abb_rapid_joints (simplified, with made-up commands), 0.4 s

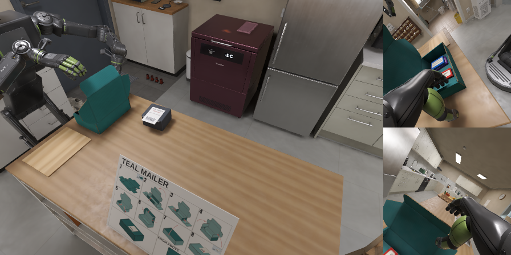R joints 72 25 -64 123 18 -85 69, 514 11 1154, 52 23 -82, 81 16 56, 72, tips 15 3 124, 21 90 125, 4 90 125, -12 90 122, -28 93 108. L joints 55 53 -55 94 96 -75 -52, 466 224 934, -1 6 -100, -11 99 6, 71, tips 15 -4 125, 21 -90 125, 4 -90 126, -13 -91 122, -28 -93 108. Torso joints 461. Base. Camera 1353 -509 1702, -32 63 -71, 88 47 3
T_ROB_R: MoveAbsJ [72.3,24.8,-63.8,122.8,18.3,-85.4,69.0], v10, fine, tool0;
T_ROB_R: g_MoveTo 71.6;
T_ROB_R: Set_thumb [15.1,3.5,124.0];
T_ROB_R: Set_index [21.0,90.1,125.2];
T_ROB_R: Set_middle [4.1,90.0,125.1];
T_ROB_R: Set_ring [-12.2,90.3,122.0];
T_ROB_R: Set_little [-27.8,92.6,108.0];
T_ROB_L: MoveAbsJ [54.9,52.9,-55.3,94.0,95.7,-74.9,-51.9], v10, fine, tool0;
T_ROB_L: g_MoveTo 71.4;
T_ROB_L: Set_thumb [14.9,-3.7,124.6];
T_ROB_L: Set_index [21.1,-90.2,125.2];
T_ROB_L: Set_middle [3.9,-90.1,125.5];
T_ROB_L: Set_ring [-12.8,-90.5,122.0];
T_ROB_L: Set_little [-27.7,-92.5,108.0];
Set_torso [460.8];
Set_base [0.0,0.0,0.0];

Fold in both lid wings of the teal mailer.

T_ROB_R: MoveAbsJ [77.6,34.8,-57.3,118.9,51.6,-80.4,47.3], v150, fine, tool0;
T_ROB_R: g_MoveTo 71.5;
T_ROB_R: Set_thumb [15.0,2.9,123.7];
T_ROB_R: Set_index [20.4,90.8,125.1];
T_ROB_R: Set_middle [4.2,90.2,125.1];
T_ROB_R: Set_ring [-12.1,90.3,121.9];
T_ROB_R: Set_little [-27.6,92.5,108.1];
T_ROB_L: MoveAbsJ [56.6,60.3,-47.1,95.8,104.8,-74.2,-45.3], v300, fine, tool0;
T_ROB_L: g_MoveTo 71.9;
T_ROB_L: Set_thumb [15.0,-3.4,124.5];
T_ROB_L: Set_index [21.1,-90.3,125.2];
T_ROB_L: Set_middle [3.7,-91.0,125.5];
T_ROB_L: Set_ring [-12.8,-90.7,122.0];
T_ROB_L: Set_little [-27.7,-92.7,108.4];
Set_torso [459.3];
Set_base [0.1,-0.1,0.0];
